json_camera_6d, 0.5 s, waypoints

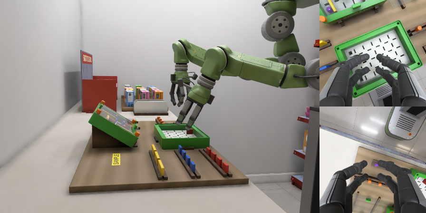R 96 -17 1234, -2 99 15, 48 14 -87, 23, tips 18 -20 147, 18 19 146, -18 19 147, -18 -19 147. L 89 60 930, -42 87 25, 29 -14 95, 15, tips 18 15 147, 18 -15 146, -18 -16 147, -18 15 146. Base. Camera 277, 2 -99 -15
{"right": {"position": [0.096, -0.017, 1.234], "rotation": [0.876, -0.053, 0.480, 0.482, 0.139, -0.865], "gripper": 0.023, "thumb": [0.018, -0.020, 0.147], "index": [0.018, 0.019, 0.146], "middle": [-0.018, 0.019, 0.147], "ring": [-0.018, -0.019, 0.147]}, "left": {"position": [0.089, 0.060, 0.930], "rotation": [-0.861, -0.472, 0.191, 0.286, -0.138, 0.948], "gripper": 0.015, "thumb": [0.018, 0.015, 0.147], "index": [0.018, -0.015, 0.146], "middle": [-0.018, -0.016, 0.147], "ring": [-0.018, 0.015, 0.146]}, "base": [0.000, 0.000, 0.000]}

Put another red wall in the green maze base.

{"right": {"position": [0.095, -0.017, 1.233], "rotation": [0.876, -0.053, 0.480, 0.482, 0.140, -0.865], "gripper": 0.023, "thumb": [0.018, -0.020, 0.147], "index": [0.018, 0.020, 0.146], "middle": [-0.018, 0.020, 0.146], "ring": [-0.018, -0.020, 0.146]}, "left": {"position": [0.109, 0.075, 0.831], "rotation": [-0.469, -0.538, 0.700, 0.849, -0.058, 0.525], "gripper": 0.015, "thumb": [0.018, 0.016, 0.146], "index": [0.018, -0.016, 0.146], "middle": [-0.018, -0.015, 0.146], "ring": [-0.018, 0.015, 0.146]}, "base": [0.000, 0.000, 0.000]}
